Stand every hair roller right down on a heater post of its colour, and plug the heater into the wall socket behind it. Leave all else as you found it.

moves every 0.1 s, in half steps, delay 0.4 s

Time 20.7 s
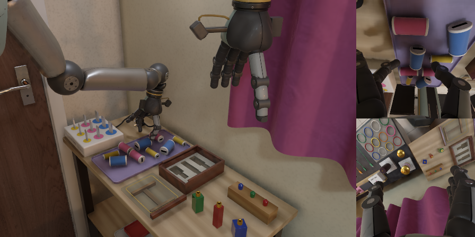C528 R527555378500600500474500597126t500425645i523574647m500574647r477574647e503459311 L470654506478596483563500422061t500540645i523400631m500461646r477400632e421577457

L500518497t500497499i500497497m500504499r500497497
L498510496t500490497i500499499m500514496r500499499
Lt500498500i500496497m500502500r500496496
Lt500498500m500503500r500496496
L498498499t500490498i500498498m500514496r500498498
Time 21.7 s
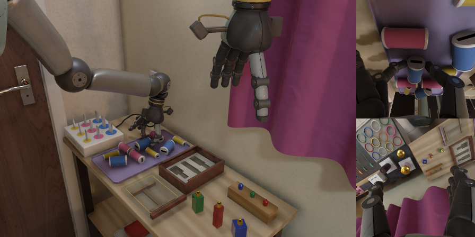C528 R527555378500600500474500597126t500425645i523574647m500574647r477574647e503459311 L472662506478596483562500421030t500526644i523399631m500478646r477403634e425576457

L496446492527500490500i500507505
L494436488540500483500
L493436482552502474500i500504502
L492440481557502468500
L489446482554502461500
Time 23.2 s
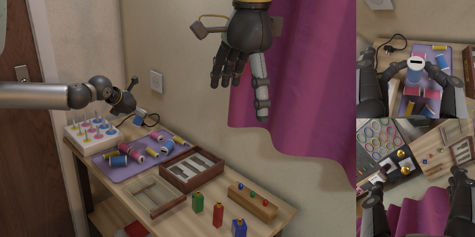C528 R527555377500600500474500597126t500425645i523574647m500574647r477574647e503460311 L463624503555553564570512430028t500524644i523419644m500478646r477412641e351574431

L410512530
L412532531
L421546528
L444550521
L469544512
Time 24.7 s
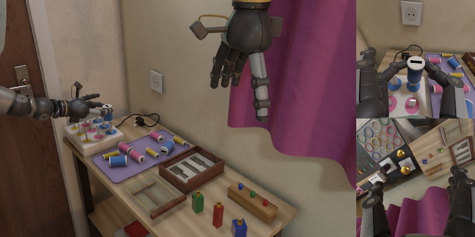C528 R527555378500600500474500597126t500425645i523574647m500574647r477574647e503460311 L431630514575528560563499422028t500524644i523419644m500478646r477412641e331558436

L500506500
L501506498
L500508497
L498508499
L498508499
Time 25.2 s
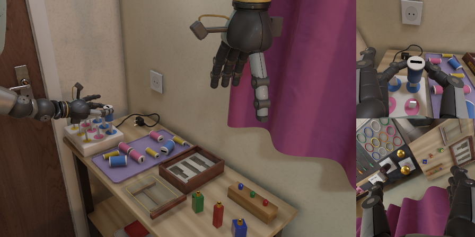C528 R527555378500600500474500597126t500425645i523574647m500574647r477574647e503460311 L432631514575528560563499422028t500524644i523419644m500478646r477412641e333560437

L498508499
L498508499498500503500
L498508499495500506500
L498508499492500511500
L498506499489500514500e491488518
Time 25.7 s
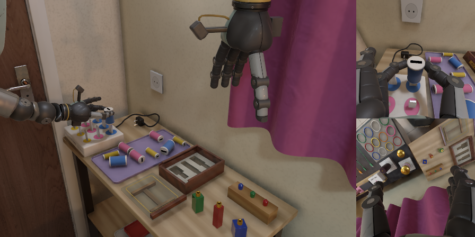C528 R527555378500600500474500597126t500425645i523574647m500574647r477574647e503460311 L432634514575528560563499422028t500524644i523419644m500478646r477412641e334561437

L498506499489500514500
L498506499489500514500
L500506497489500514500
L500506497489500514500
L498506499488500513500
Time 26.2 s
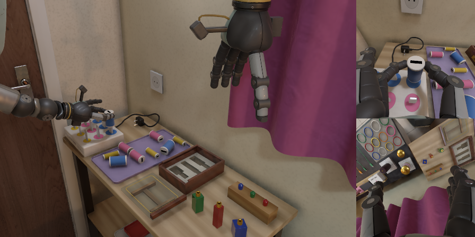C528 R527555378500600500474500597126t500425645i523574647m500574647r477574647e503460311 L432637514571541557563499422028t500524644i523419644m500478646r477412641e332559440

L498508499486500515500
L498506499488500516500
L498506499488500516500e498492529
L498506499489500514500
L500506497489500514500
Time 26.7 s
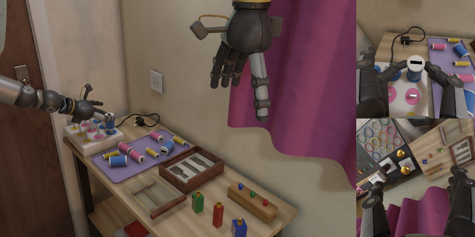C528 R527555378500600500474500597126t500425645i523574647m500574647r477574647e503460311 L433640515565556552563499422028t500524644i523419644m500478646r477412641e331557445

L498506499490500513500
L498506499492500511500
L498508499
L500508497498500503500
L500506497
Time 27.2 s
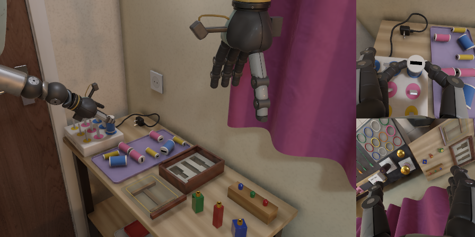C528 R527555378500600500474500597126t500425645i523574647m500574647r477574647e503460311 L432642515557568546563499423028t500524644i523419644m500478646r477412641e332555451

L498498499500500500500
L498498499
hold
hold
hold
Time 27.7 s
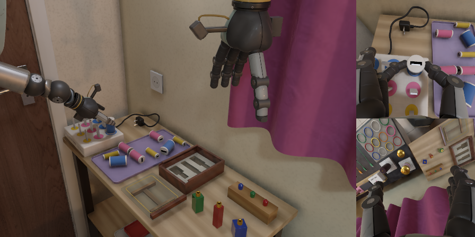C528 R527555377500600500474500597126t500425645i523574647m500574647r477574647e503460311 L432643515555570545563499423028t500524644i523419644m500478646r477412641e332556452

hold
L500496497t500484495m500525490r500499499
Lt500494498m500510497
Lt500501500m500500501r500499500
L500494497m500499500r500498499
L498490499t500501500
L498486499m500500499
L498480499t500502500m500498500
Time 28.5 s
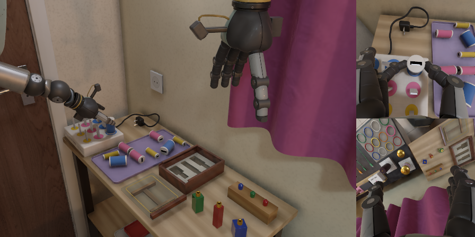C528 R527555378500600500474500597126t500425645i523574647m500574647r477574647e503460311 L433643515555570545563499423030t500525644i523419644m500478646r477415642e332556452

L498476499t500507500i500494497m500493500r500496497
L500470497t500512500i500488493m500489500r500491493
L499468494499500502500t500513500i500485490m500487500
L502468491501498506500i500489492
L506472485503498512500i500492494r500488490
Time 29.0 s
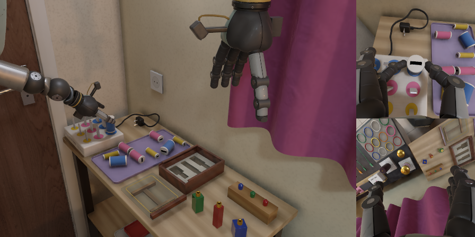C528 R527555378500600500474500597126t500425645i523574647m500574647r477574647e503460311 L432639515555570545563499423037t500528644i523417644m500474646r477412641e331554452

L516486469505496526500i500493494e516516509
L525500456504494541500t500501501i500493494e538536516
L532512447500496553500r500494495e563552530
L536520439496500559500r500498498e584556551
L535524436489504562500r500496496
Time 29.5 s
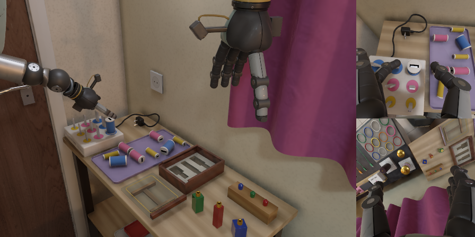C528 R527555378500600500474500597126t500425645i523574647m500574647r477574647e503460311 L433633512549574546564505423061t500540644i523403634m500462646r477405636e330553453

L534524441483508562500r500498498
L534524441477512560500
L536524439474512558500r500499499
L536526439469514554500
L535528444464516551500
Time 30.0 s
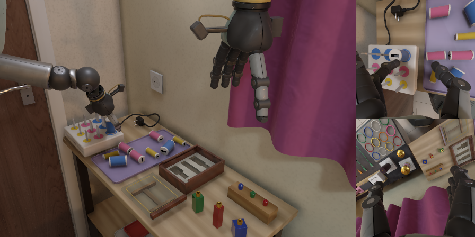C528 R527556378500600500474500597126t500425645i523574647m500574647r477574647e503460311 L442639496502591541551534421062t500541645i523397629m500461646r477398630e353569462

L530530450464516545500
L524532458468514536500
L516534469478508523500
L507532480488504513500
L502520491
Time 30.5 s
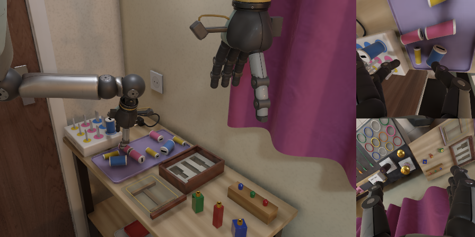C528 R527555377500600500474500597126t500425645i523574647m500574647r477574647e503460311 L451646481464591519524529407062t500541645i523397629m500461646r477398629e386583451

hold
L497498500
hold
hold
hold
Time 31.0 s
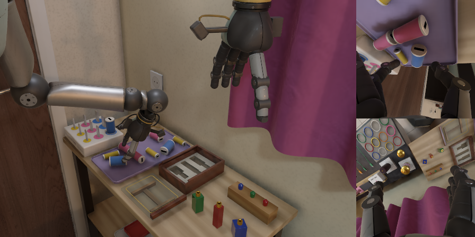C528 R527555378500600500474500597126t500425645i523574647m500574647r477574647e502460311 L454653475450586508514518403062t500541645i523397629m500461646r477398629e397584448

hold
L497500500
hold
hold
hold
L498512499t500497500m500503501
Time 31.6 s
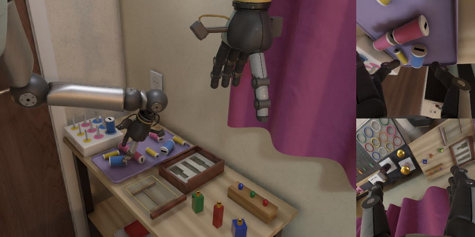C528 R527555377500600500474500597126t500425645i523574647m500574647r477574647e503460311 L454653476451587509515518403062t500541645i523397629m500461646r477398629e397584448

L498526499t500493500m500507501
L498530499t500490499m500510500
L498526499t500488500m500512500
L498522499t500488500m500512500
L498518499t500497499m500505499r500500501
L498510499t500490497i500502502m500515495r500504503
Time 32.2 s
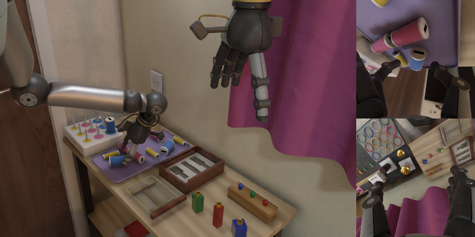C528 R527555377500600500474500597126t500425645i523574647m500574647r477574647e502460311 L453657476450586508515518403055t500537645i523397629m500465647r477398629e398584449

Lt500499500i500500499m500502500r500500501
Lt500491498i500501501m500512497r500501501
Lt500483495i500503503m500523492r500501501
Lt500478492i500506505m500531486r500505504
Li500508506r500508506
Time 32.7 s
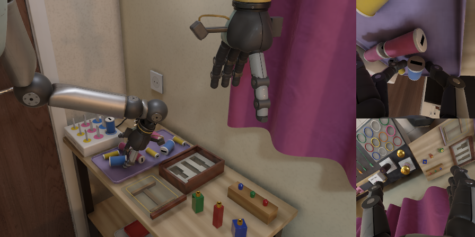C528 R527555377500600500474500597126t500425645i523574647m500574647r477574647e503460311 L453662476450586508515518403031t500527644i523398630m500478645r477400631e399584449

L498496499i500507505r500508506
L496482499502500497500i500506504r500507505
L493464502506500492500i500507504r500507504
L486444512514498485500i500507504r500505503
L478430523520494480500i500507504r500504502
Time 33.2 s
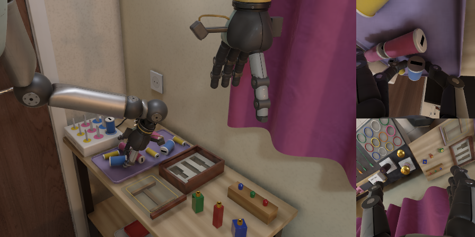C528 R527555377500600500474500597126t500425645i523574647m500574647r477574647e503460311 L453662476451587508515518403029t500525644i523406636m500479646r477406636e399584449

L465428536522492474500i500507504r500505503
L458432549524492471500
L454440555527492468500e400472523
L454446558528490463500
L456448559524490461500
